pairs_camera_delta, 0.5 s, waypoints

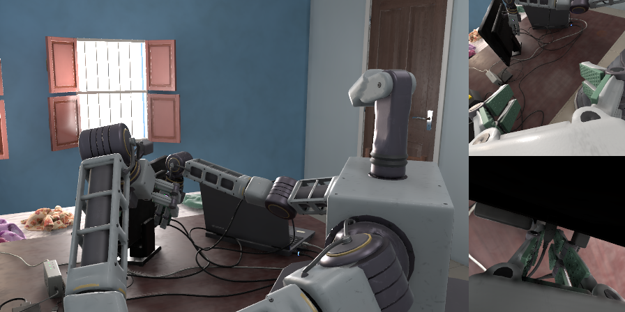R -259 231 1672, -31 90 31, 26 -24 94, 19. L -180 105 979, 14 52 84, 99 -1 -16, 112. Camera 668, 1 -98 -19

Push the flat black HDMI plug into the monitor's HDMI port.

R: position x=-4 y=+6 z=+2 rotation rx=+1.5 ry=-1.2 rz=+5.8 grip=-8 | L: position x=+1 y=+0 z=+0 rotation rx=+0.0 ry=-0.1 rz=+0.0
